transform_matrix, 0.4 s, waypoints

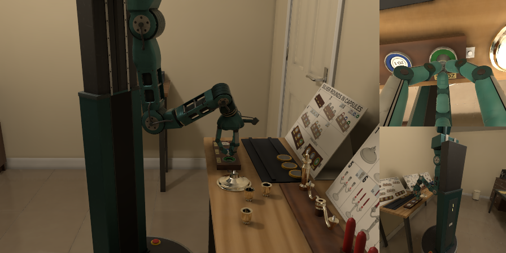R 324 172 62, 0 0 -100, -1 -100 0, 9, tips 0 -11 152, 12 7 153, -12 7 153. Base. Camera 968 -994 602, -55 77 -32, 81 58 0
matrix: 1.000 -0.005 0.001 0.324 -0.005 -1.000 0.003 0.172 0.001 -0.003 -1.000 0.062; gripper: 0.009; thumb: 0.000 -0.011 0.152; index: 0.012 0.007 0.153; middle: -0.012 0.007 0.153
base: 0.000 0.000 0.000

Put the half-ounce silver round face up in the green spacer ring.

matrix: 1.000 -0.006 0.000 0.325 -0.006 -1.000 0.000 0.170 0.000 0.000 -1.000 0.047; gripper: 0.000; thumb: 0.000 -0.006 0.150; index: 0.003 0.001 0.148; middle: -0.002 0.002 0.148
